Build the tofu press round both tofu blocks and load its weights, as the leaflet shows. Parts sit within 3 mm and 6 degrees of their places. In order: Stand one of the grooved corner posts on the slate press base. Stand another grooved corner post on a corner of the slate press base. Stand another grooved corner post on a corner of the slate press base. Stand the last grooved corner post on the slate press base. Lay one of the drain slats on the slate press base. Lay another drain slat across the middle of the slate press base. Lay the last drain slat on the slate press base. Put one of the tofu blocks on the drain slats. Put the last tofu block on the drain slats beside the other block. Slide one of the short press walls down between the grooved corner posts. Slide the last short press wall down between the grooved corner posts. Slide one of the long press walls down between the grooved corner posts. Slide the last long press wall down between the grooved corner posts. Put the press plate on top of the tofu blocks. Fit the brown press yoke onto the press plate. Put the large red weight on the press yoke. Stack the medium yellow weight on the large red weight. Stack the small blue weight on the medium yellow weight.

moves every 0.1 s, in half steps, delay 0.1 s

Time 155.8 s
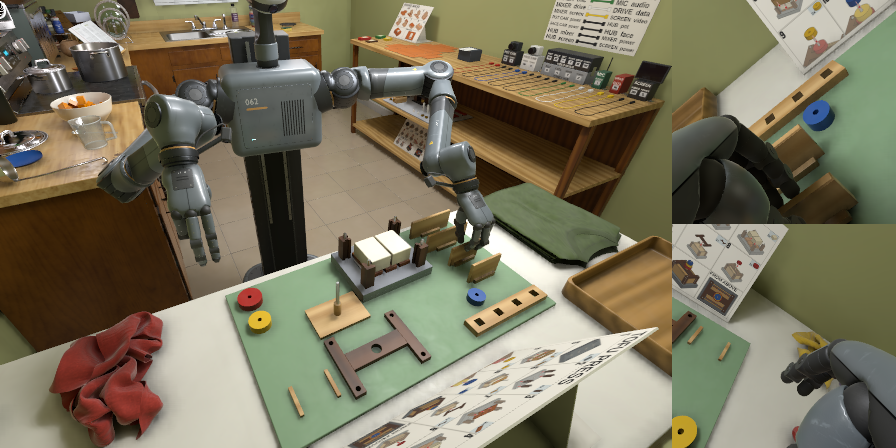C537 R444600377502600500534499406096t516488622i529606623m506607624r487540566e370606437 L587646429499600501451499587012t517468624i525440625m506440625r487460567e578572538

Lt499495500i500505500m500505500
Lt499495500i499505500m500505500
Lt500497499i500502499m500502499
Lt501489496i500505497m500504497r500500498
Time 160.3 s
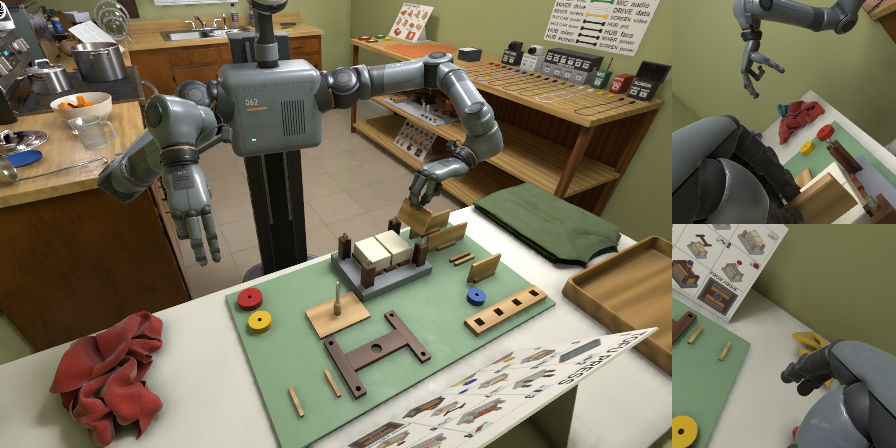C537 R444600378502600500534499406096t516488622i529606623m506607624r487540566e371606437 L553619434466591475581542542003t517464623i524445624m506445624r487458556e577565537

hold
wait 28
Lt504482494i499511496m500508497r500499500
hold
hold
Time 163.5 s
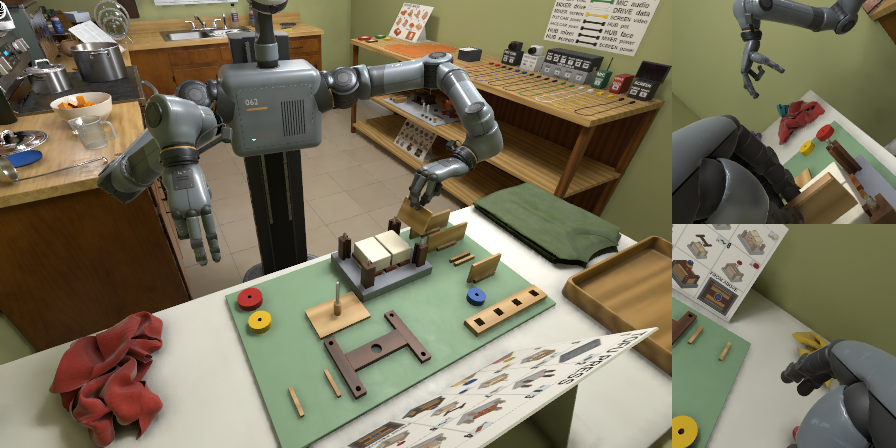C537 R444600378502600500534499406096t516488622i529606623m506607624r487540566e371606437 L553619434466591475581542542003t518464623i524444625m506445624r486457556e577565537

L498506500500502500500
L498514500500504498500
L498518500
L498516500500502498500
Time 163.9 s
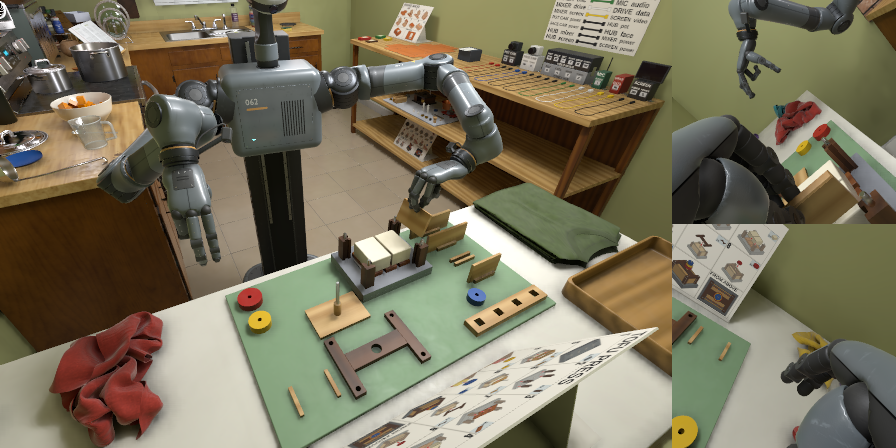C537 R444600378502600500534499406096t516488622i529606623m506607624r487540566e371606437 L553621434466591476582541540003t518464623i524444625m506445625r486457556e578566536

L498512500
L498508502
L500506502
L502504502500504500500
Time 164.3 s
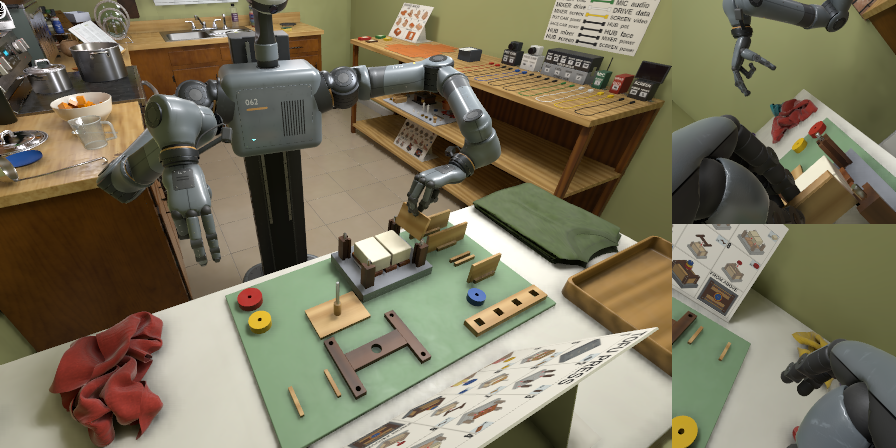C537 R444600378502600500534499406096t516488622i529606623m506607624r487540566e371606437 L552624434467591476582541540003t518464623i524444625m506445625r486457556e578567536

L502504500504504500500
L502504496506502503500
L502502496508498503500
L500500496508496501500
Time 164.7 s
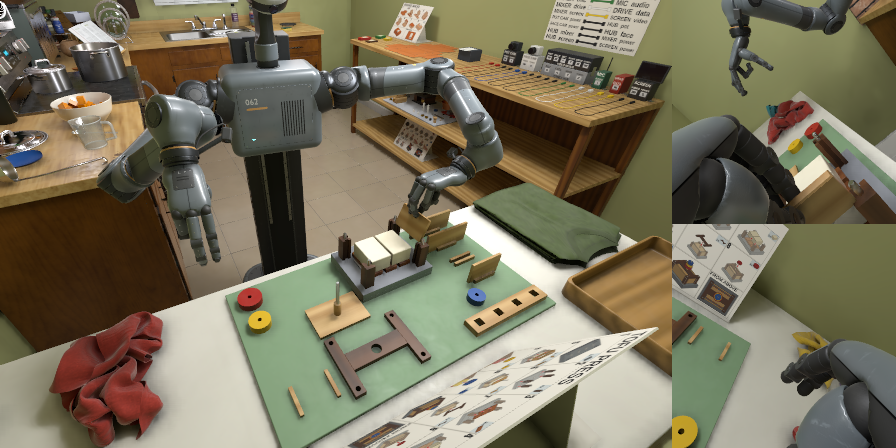C537 R444600378502600500534499406096t516488622i529606623m506607624r487540566e371606437 L553625434465591480582540540003t518464623i524444625m506445625r486457556e578568534

L493498493511496489500t502482493i499512495
L485498491514498477500
R498500500 L479496488517500469500
L479496488517500467500
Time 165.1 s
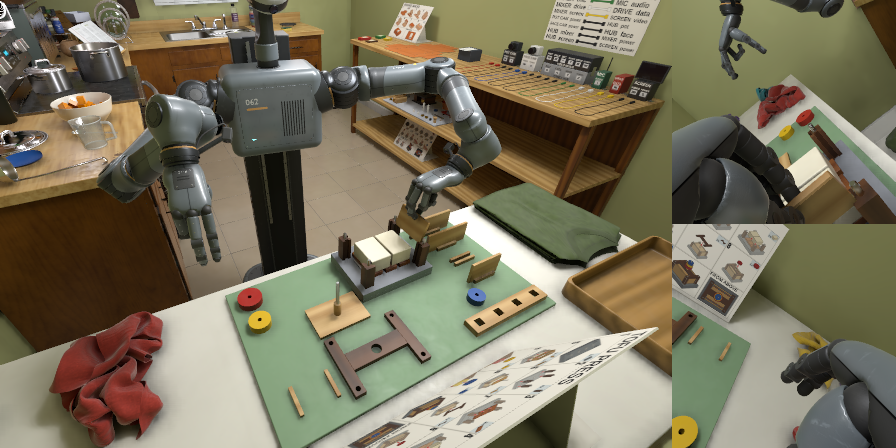C537 R444600378502600500534499406096t516488622i529606623m506607624r487540566e371606437 L551625432479597490586523545003t518464623i524444625m506445625r486457556e578567531

L479498486517500467500
L477502488517500469500
L485502491512498477500e496488474
Le497488488
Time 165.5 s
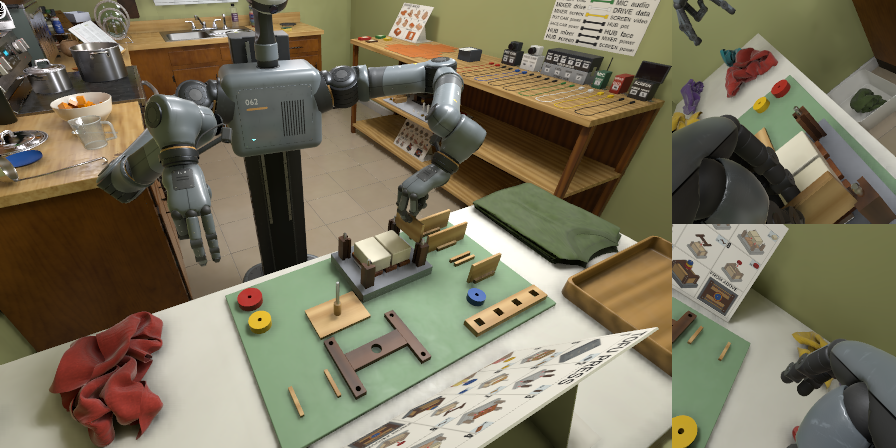C537 R444601378502600500534499406096t516488622i529606623m506607624r487540566e371606437 L547625430500600502589499546003t518464623i524444625m506445625r486457556e577565525

L500498500500500498500
hold
L500500502
hold
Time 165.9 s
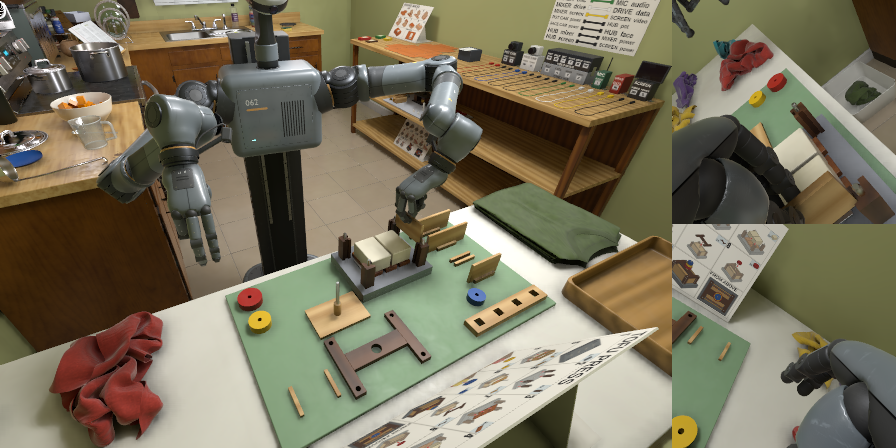C537 R444600378502600500534499406096t516488622i529606623m506607624r487540566e371606437 L547625430501600502589498546003t518464623i524444625m506445625r486457556e577565525

hold
L498500502
hold
hold
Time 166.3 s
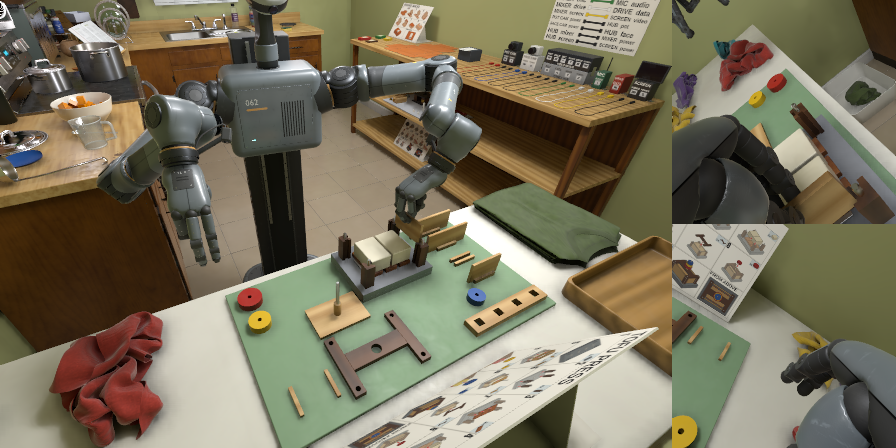C537 R444600378502600500534499406096t516488622i529606623m506607624r487540566e371606437 L547625430501600502589498546003t518464623i524444625m506445625r486457556e577565525

L500500500
hold
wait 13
Lt501483494m500508496
hold
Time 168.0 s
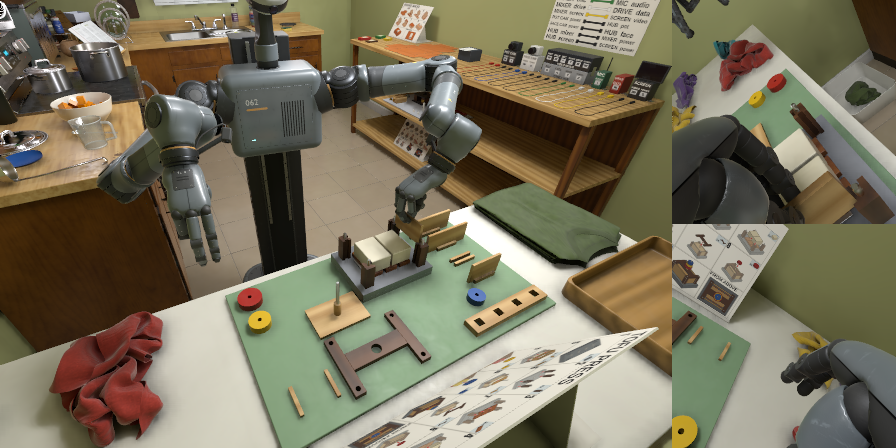C537 R444600378502600500534499406096t516488622i529606623m506607624r487540566e371606437 L547625430501600502589498546003t518464623i524444625m506445625r486457556e577565525

hold
hold
hold
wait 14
L500512500
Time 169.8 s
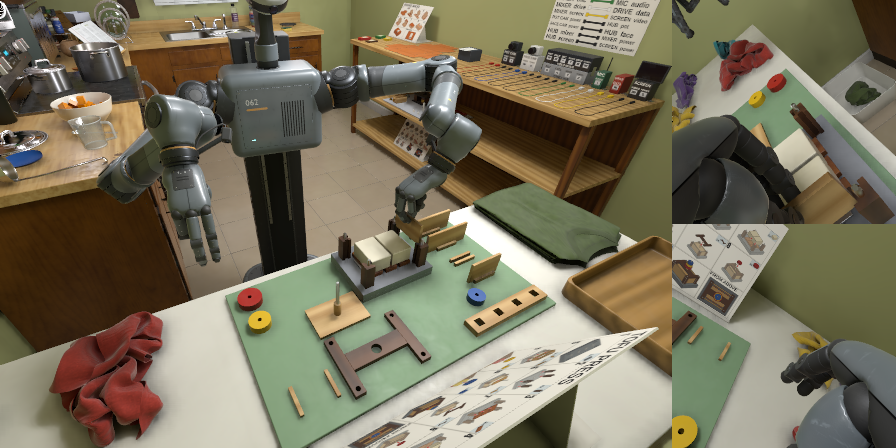C537 R444600378502600500534499406096t516488622i529606623m506607624r487540566e371606437 L547625430501600502589498546003t517464623i524445625m506445625r486457556e577565525

L500524500
L500536500
L500542500
L500538500
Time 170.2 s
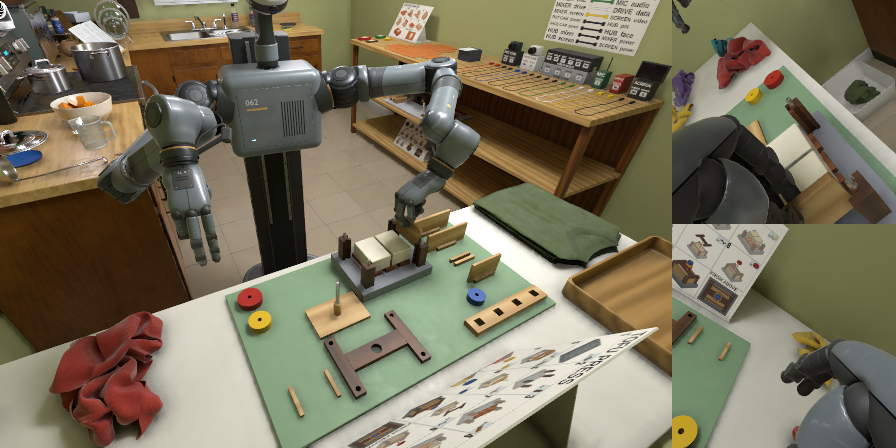C537 R444600378502600500534499406096t516488622i529606623m506607624r487540566e371606437 L547631430501600502589498546003t517464623i524445625m506445625r486457556e578567524

L498528500
L498520500t503482493
L500512500
hold
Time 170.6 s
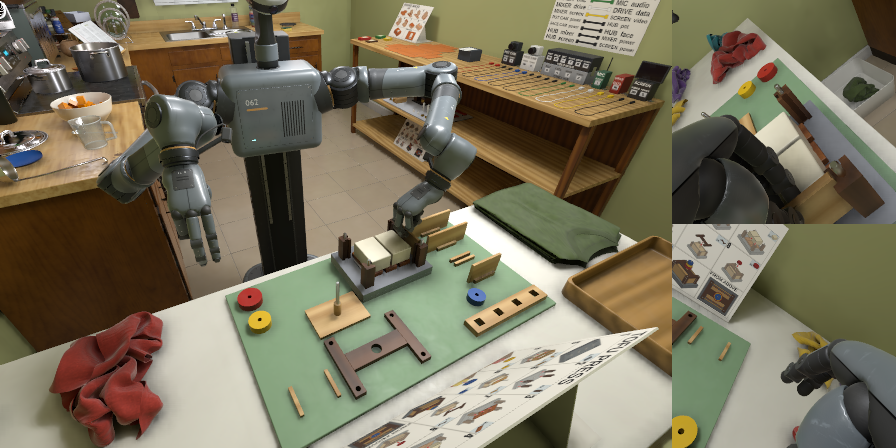C537 R444600378502600500534499406096t516488622i529606623m506607624r487540566e371606437 L547637430501600502589498546003t517464623i524445625m506445625r486457556e578569523

hold
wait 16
L500498500t501489496i499507497m500505497
Lt500498500i500501500m500501500
Lt500501500i500499500m500499500
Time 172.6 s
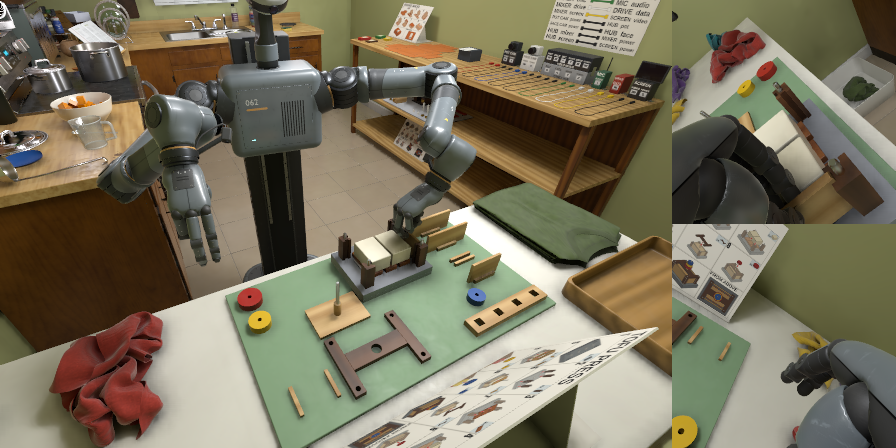C537 R444600378502600500534499406096t516488622i529606623m506607624r487540566e371606437 L547637430501600502589498546004t517465623i524444625m506445625r486457556e578569523

L500498500t500501500i500498500m500498500
Lt500501500i500498500m500498500
Lt500502500i500497500m500497500
Lt500507500i501492500m500492500r500501503
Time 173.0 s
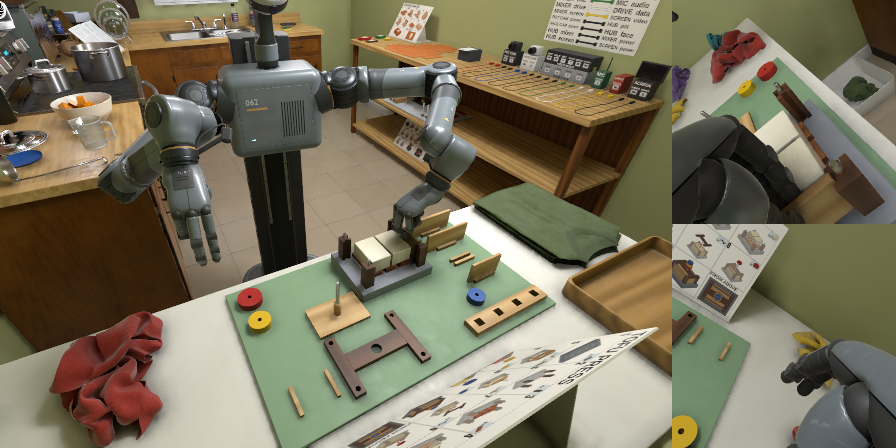C537 R444600378502600500534499406096t516488622i529606623m506607624r487540566e371606437 L547637430501600502589498546008t517467624i525442625m506442625r486457556e578569523

Lt500512500i501487500m500487500r500502506
Li501488500m500488500r500503507
Lm500492500r500502506
Lr500501504
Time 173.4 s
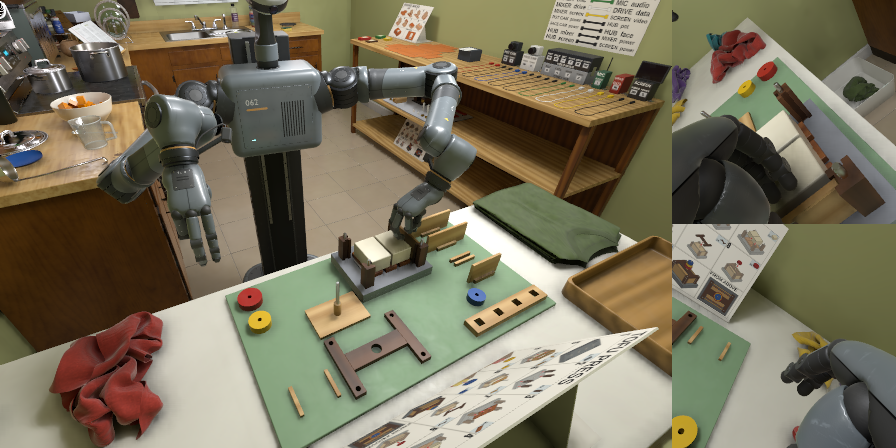C537 R444600378502600500534499406096t516488622i529606623m506607624r487540566e371606437 L547637430501600502589498546033t517478624i526429625m506429625r487460564e578569523

Lr500500503
hold
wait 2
L500498502
L500490502
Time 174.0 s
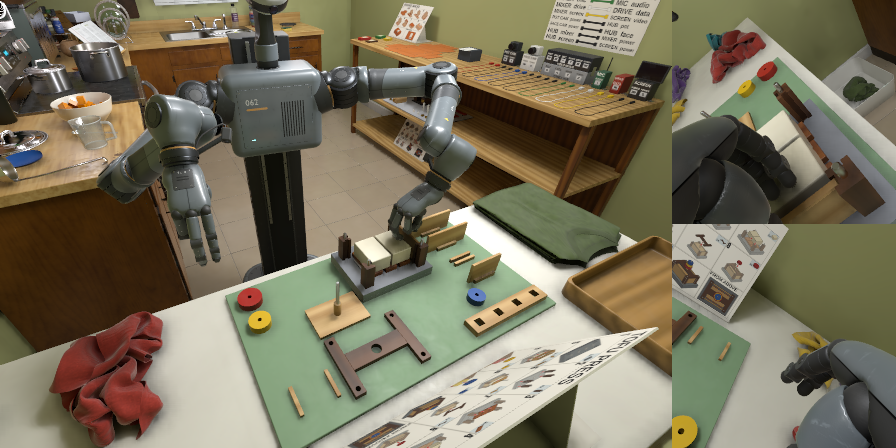C537 R444600378502600500534499406096t516488622i529606623m506607624r487540566e371606437 L547637430501600502589498546035t517479624i526428625m506428625r487460566e578569523

L502474500
L506458499500494500500
L519446494500482500500
L531446491500470500500
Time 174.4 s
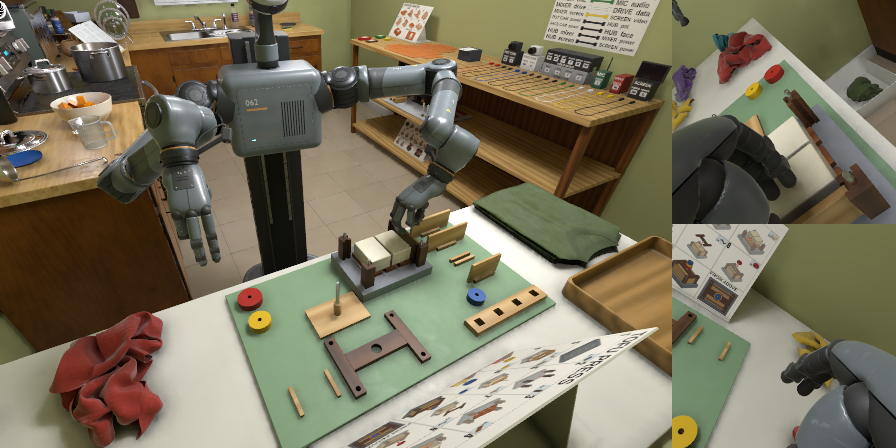C537 R444601378502600500534499406096t516488622i529606623m506607624r487540566e371606437 L549629429501600502586498552035t517479624i526428625m506428625r487460566e578566526

L539456487500464500500
L539472487500464502500
L541482488500462502500
L541488486498462500500
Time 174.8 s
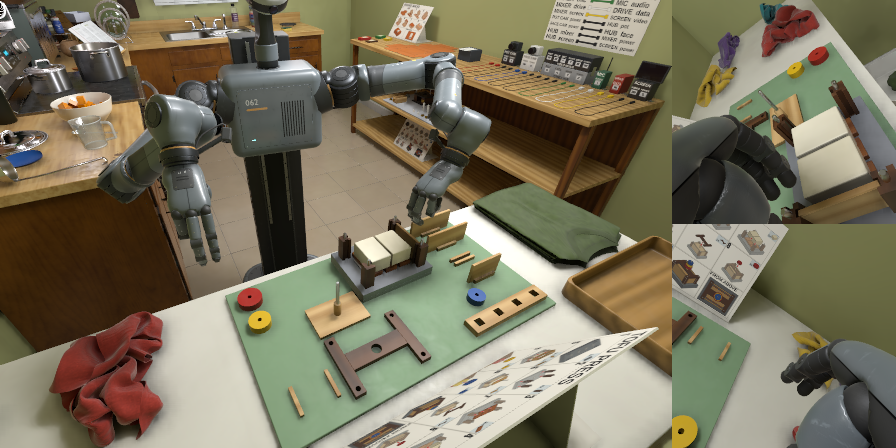C537 R444600378502600500534499406096t516488622i529606623m506607624r487540566e371606437 L556622427500600502570498571035t517479624i526428625m506428625r487460566e577563529

L539492487498462500500
L539494487500462500500
L539498487500462500500
L539500487498462498500
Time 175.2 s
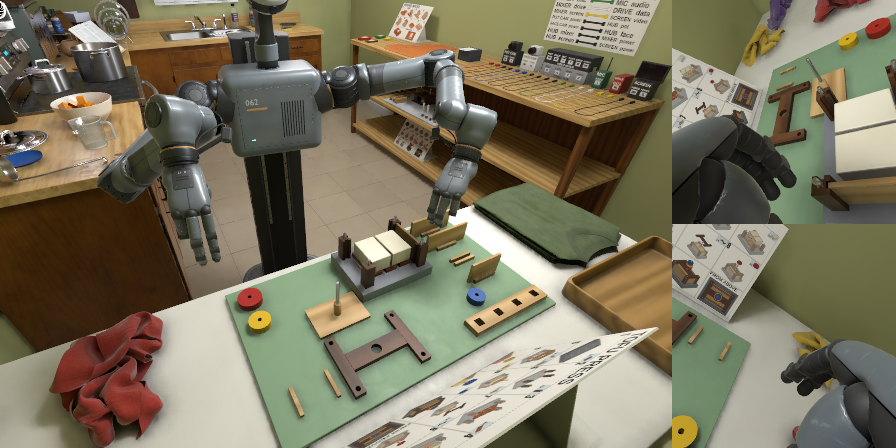C537 R444600378502600500534499406096t516488622i529606623m506607624r487540566e371606437 L565620424499600502547498588035t517479624i526428625m506428625r487460566e577562531

L539502487498462498500
L539504487498462500500e500496502
L541506488498462500500e500496498
L541508486498464500500e500500496
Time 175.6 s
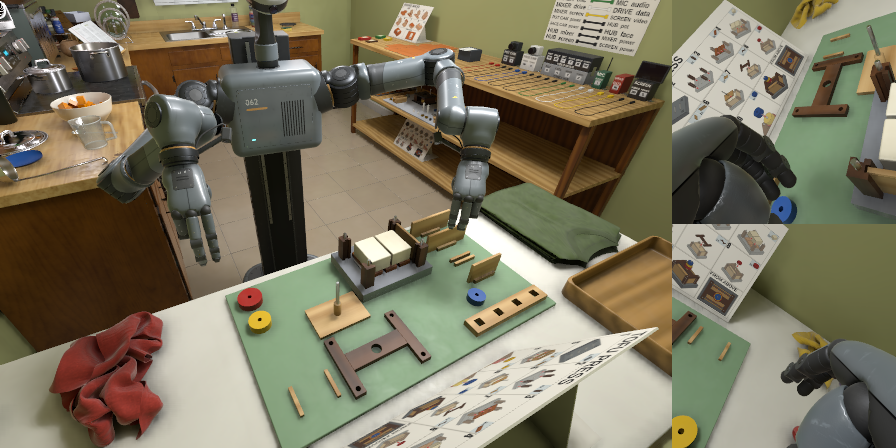C537 R444600378502600500534499406096t516488622i529606623m506607624r487540566e370606437 L576621420499600501515499599035t517479624i526428625m506428625r487460566e577561532

L539512487500464500500
L539514487500462498500
L539516487498462498500
L539520487498462500500
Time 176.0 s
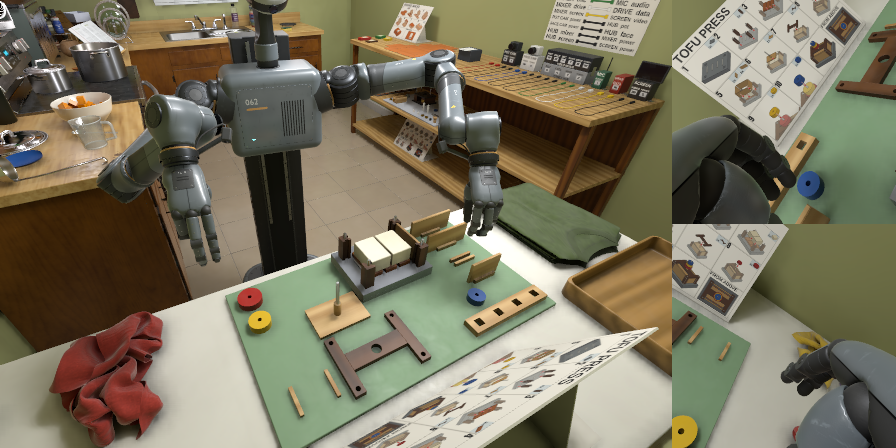C537 R444601378502600500534499406096t516488622i529606623m506607624r487540566e370606437 L583624418499600501491499600035t517479624i526428625m506428625r487460566e577562531

L539526487500462500500
L539534487500462500500
L539544487498464498500
L531550489498470498500
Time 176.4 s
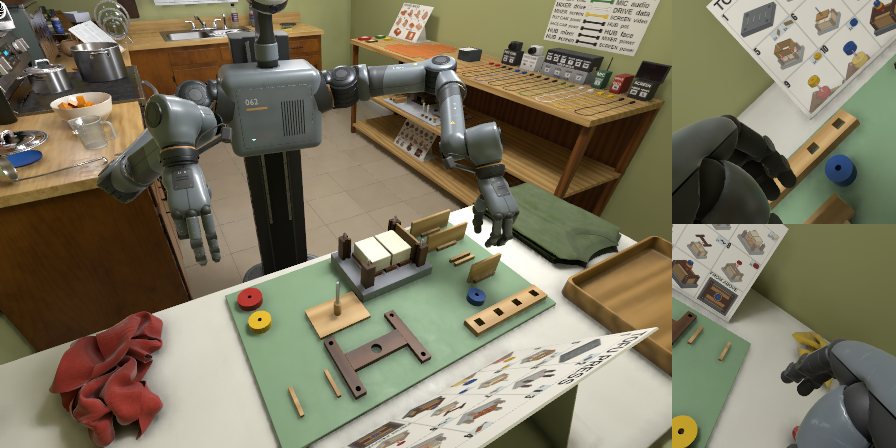C537 R444600378502600500534499406096t516488622i529606623m506607624r487540566e370606437 L593632414499600501459499591035t517479624i526428625m506428625r487460566e578567526

L519546494500482500500
L508536497500492500500
L502516500
hold
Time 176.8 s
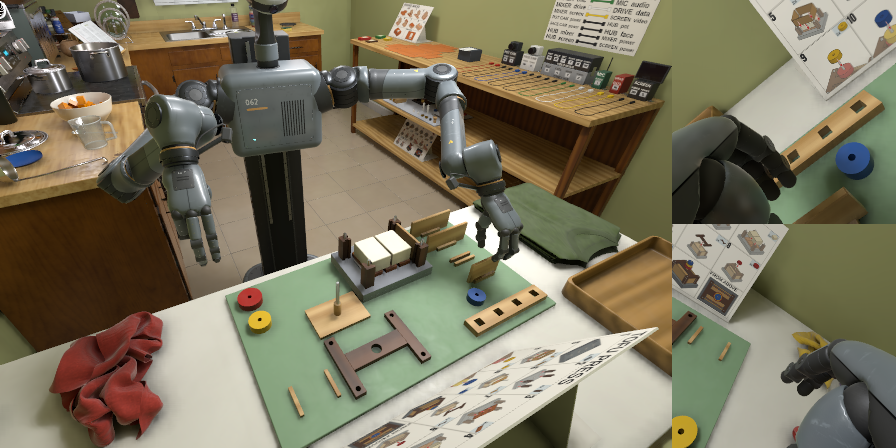C537 R444601378502600500534499406096t516488622i529606623m506607624r487540566e370606437 L596639413499600501452499587035t517479624i526428625m506428625r487460566e578571524

L500498500
hold
hold
hold
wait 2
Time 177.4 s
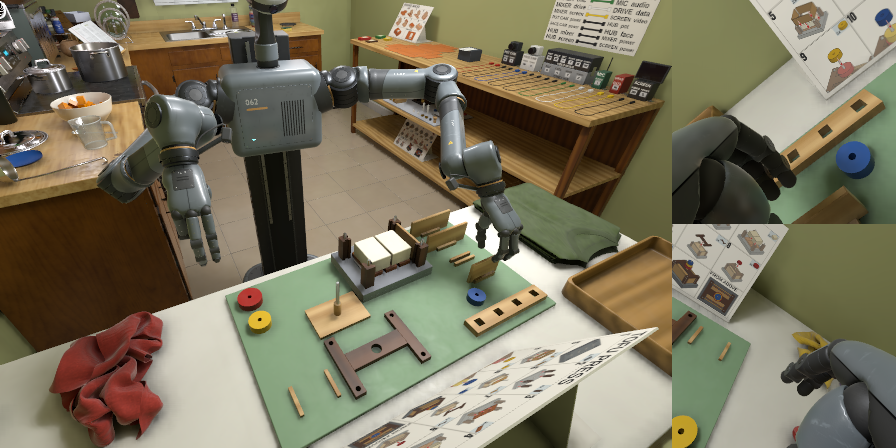C537 R444600378502600500534499406096t516488622i529606623m506607624r487540566e370606437 L596639413499600500452499588035t517479624i526428625m506428625r487460566e578571524

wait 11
L498510500500498500500t500495500i500505500m500505500
L496520500t500494500
L496526500500498500500i499505500m500506500
L498526500t500495500i499505500m500506500
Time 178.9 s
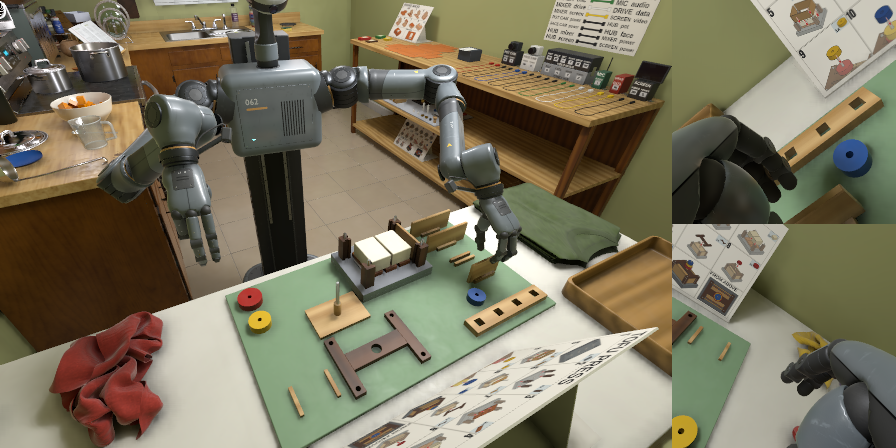C537 R444600378502600500534499406096t516488622i529606623m506607624r487540566e370606437 L595642413499600500451499587026t517474624i525432625m506432625r487460566e578572523

L500522502t500496500i499505500m500506500
L500514500t500496500i499506500m500506500e500502498
L498510500t500496500i499506500m500506500e499498494
L498506500t500495500i499506500m500506500
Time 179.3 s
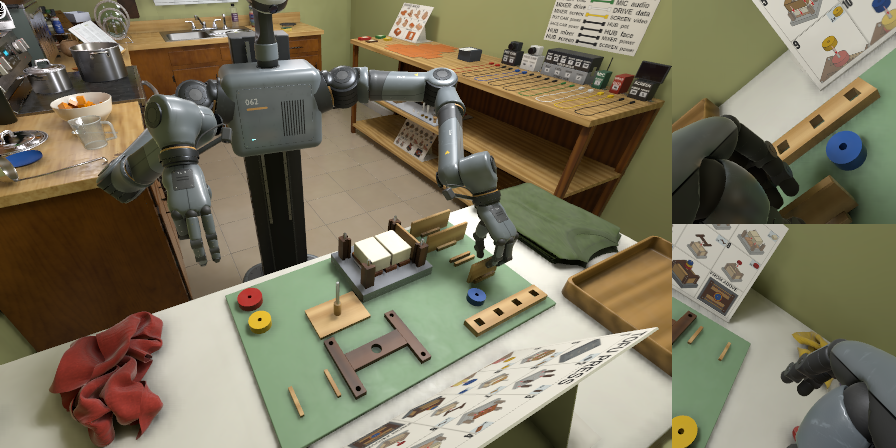C537 R444600378502600500534499406096t516488622i529606623m506607624r487540566e370606437 L595646413499600500450499587016t517470624i525437625m506438625r487460566e578573522

L500502500t500495500i499506500m500506500
Lt500495500i499506500m500506500
Lt500499499m500502499
Lt501492497i500504498m500504497r500500499
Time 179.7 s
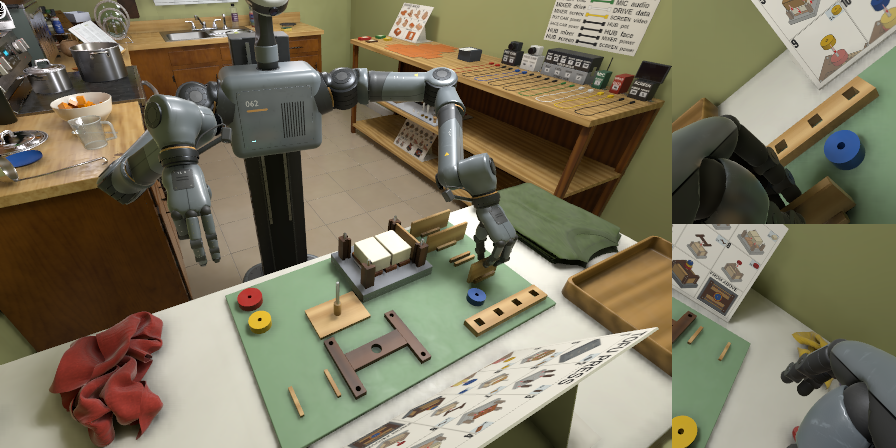C537 R444600378502600500534499406096t516488622i529606623m506607624r487540566e371607437 L595647413499600500450499587005t517466624i524444625m506445626r487460566e578573522

Lt501484495i500506497m500507496r500500497
Lt502479492i499508496m500509495
Lt502480493r500500497
Li499510496m500510495r500500497
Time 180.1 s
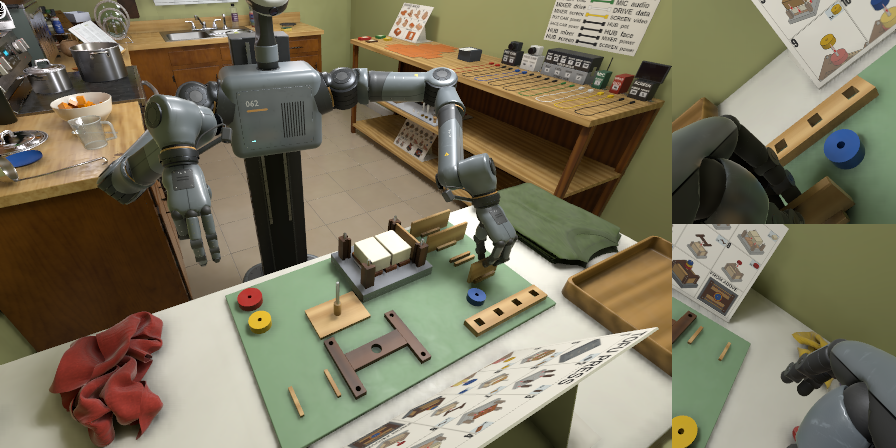C537 R444601378502600500534499406096t516488622i529606623m506607624r487540566e371607437 L595647413499600500450499587003t517464623i524445625m506445625r487460564e578573522

Lr500500497
Lr500500497
hold
Lr500499497
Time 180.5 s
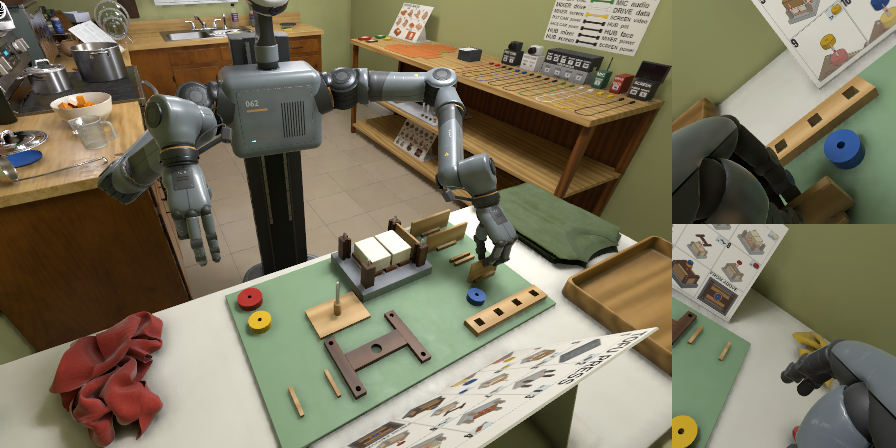C537 R444601378502600500534499406096t516488622i529606623m506607624r487540566e371607437 L595647413499600500450499587003t517464623i524445625m506445625r487460560e578573522

hold
hold
Lr500499499
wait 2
L500486500
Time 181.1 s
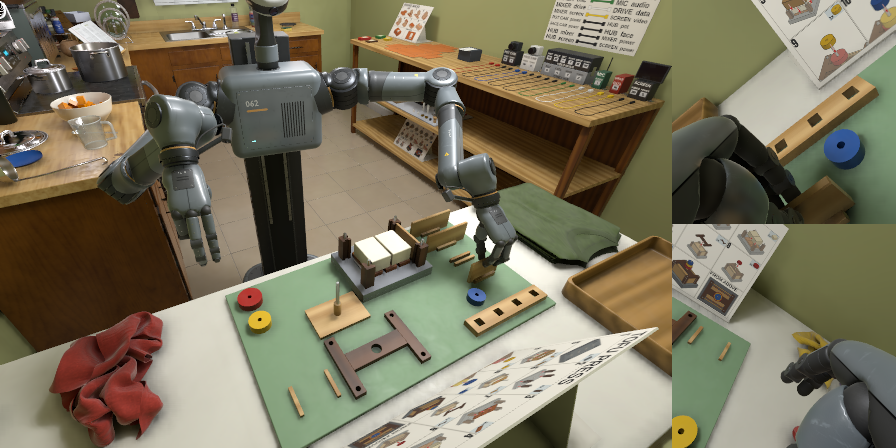C537 R444600378502600500534499406096t516488622i529606623m506607624r487540566e371607437 L595647413499600500450499587003t517464623i524445625m506445625r487458557e578573522

L500466502
L496442502500502500500
L490422501498504498500
L474412502496514498500
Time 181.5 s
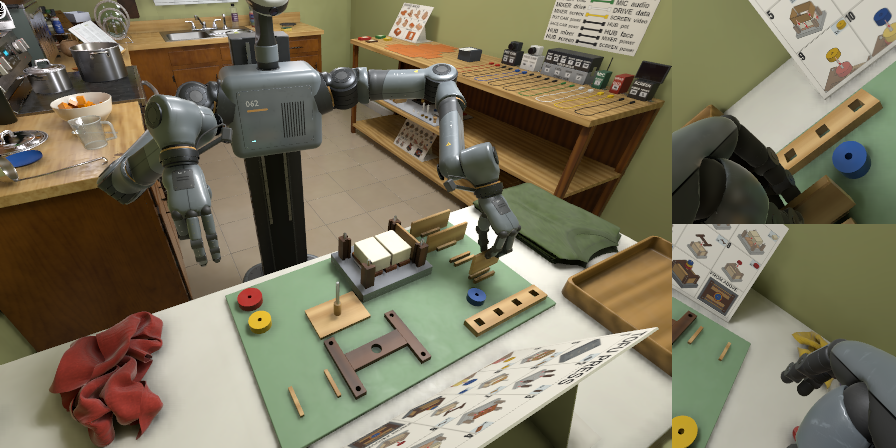C537 R444601378502600500534499406096t516488622i529606623m506607624r487540566e371607437 L595638413500600500451500587003t517464623i524445625m506445624r487458557e578571524

L458410502494526495500
L446422503494532495500
L440438503492534495500
L438452502490536497500
